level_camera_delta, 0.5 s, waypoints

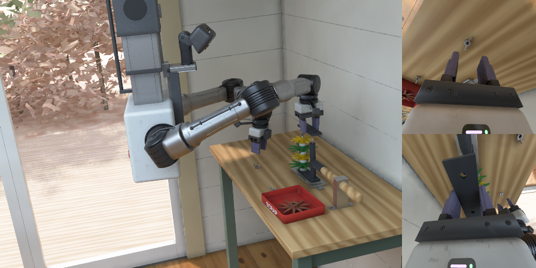R 357 649 1799, 0 100 0, -97 0 -24, 39. L 171 776 1953, -10 99 7, 59 0 81, 40. Base. Camera 868, -3 33 94, 100 10 0

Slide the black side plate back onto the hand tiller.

R493515513501499500490 L489543503490533489500 B499500500
